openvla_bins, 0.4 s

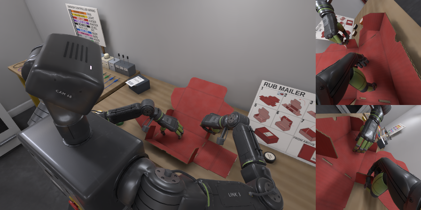R 251 130 960, 13 53 84, -78 -46 42, 0, tips 17 38 106, 19 51 108, 6 45 62, -11 43 56, -22 42 51. L 71 160 1024, 12 62 77, -95 -15 27, 68, tips 15 -7 124, 20 -93 125, 4 -87 125, -12 -88 122, -28 -90 109. Base. Camera 797, -6 -77 -64

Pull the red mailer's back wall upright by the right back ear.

129 126 129 126 127 129 0 128 123 131 127 133 132 128 128 128 128 128 128 128 128 128 128 128 128 128 128 128 179 128 128 128 128 128 128 128 128 128 128 128 128 128 128 128 128 128 128
